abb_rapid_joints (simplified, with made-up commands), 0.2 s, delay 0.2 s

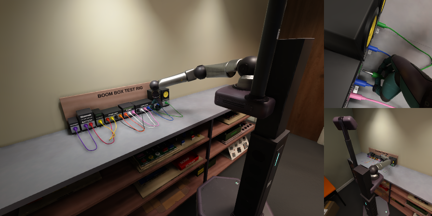R joints 5 100 80 60 71 -81 -16, 661 233 27, 31 41 -86, -12 -88 -46, 1, tips 17 36 105, 19 58 108, 6 46 63, -10 44 55, -22 42 50. Torso joints 807. Base. Camera -317 828 515, 76 -53 -38, -58 -81 -3
MoveAbsJ [5.1,100.4,80.0,59.5,70.7,-80.5,-15.6], v10, fine, tool0;
g_MoveTo 0.9;
Set_thumb [17.4,35.7,105.1];
Set_index [19.3,57.7,108.4];
Set_middle [6.1,45.5,62.7];
Set_ring [-9.9,43.7,55.2];
Set_little [-22.0,42.0,50.2];
Set_torso [806.9];
Set_base [0.0,0.0,0.0];

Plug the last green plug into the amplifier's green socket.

MoveAbsJ [5.1,100.2,80.4,58.1,72.0,-80.8,-19.6], v30, fine, tool0;
g_MoveTo 0.0;
Set_thumb [18.8,48.6,98.1];
Set_index [21.3,42.7,99.3];
Set_middle [6.2,45.5,61.9];
Set_ring [-10.0,43.9,55.1];
Set_little [-22.2,42.3,49.5];
Set_base [0.1,0.0,0.0];
